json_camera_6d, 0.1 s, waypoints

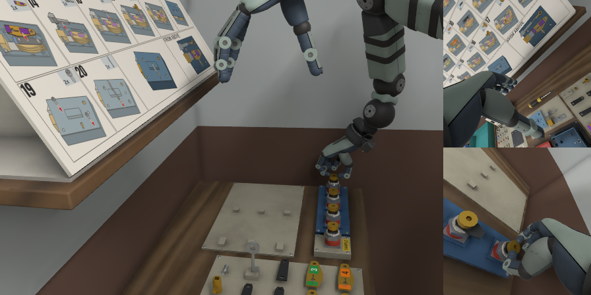R 285 78 1094, 7 94 34, -86 -12 49, 8, tips 15 25 90, 15 53 91, 5 36 59, -9 34 53. L 54 -87 478, 6 94 34, 99 -3 -10, 81, tips 13 10 103, 18 -89 104, 3 -89 105, -11 -90 102. Base. Camera 1320, -6 -94 -34
{"right": {"position": [0.285, 0.078, 1.094], "rotation": [-0.502, 0.327, -0.801, -0.862, -0.119, 0.492], "gripper": 0.008, "thumb": [0.015, 0.025, 0.090], "index": [0.015, 0.053, 0.091], "middle": [0.005, 0.036, 0.059], "ring": [-0.009, 0.034, 0.053]}, "left": {"position": [0.054, -0.087, 0.478], "rotation": [0.087, -0.346, 0.934, 0.994, -0.026, -0.102], "gripper": 0.081, "thumb": [0.013, 0.010, 0.103], "index": [0.018, -0.089, 0.104], "middle": [0.003, -0.089, 0.105], "ring": [-0.011, -0.090, 0.102]}, "base": [0.000, 0.000, 0.000]}

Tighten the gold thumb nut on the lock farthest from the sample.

{"right": {"position": [0.285, 0.079, 1.093], "rotation": [-0.666, 0.299, -0.684, -0.743, -0.181, 0.645], "gripper": 0.000, "thumb": [0.016, 0.039, 0.083], "index": [0.018, 0.039, 0.083], "middle": [0.005, 0.036, 0.057], "ring": [-0.009, 0.034, 0.051]}, "left": {"position": [0.053, -0.087, 0.478], "rotation": [0.086, -0.348, 0.934, 0.994, -0.026, -0.102], "gripper": 0.081, "thumb": [0.013, 0.010, 0.103], "index": [0.018, -0.089, 0.104], "middle": [0.003, -0.089, 0.105], "ring": [-0.011, -0.090, 0.102]}, "base": [0.000, 0.000, 0.001]}
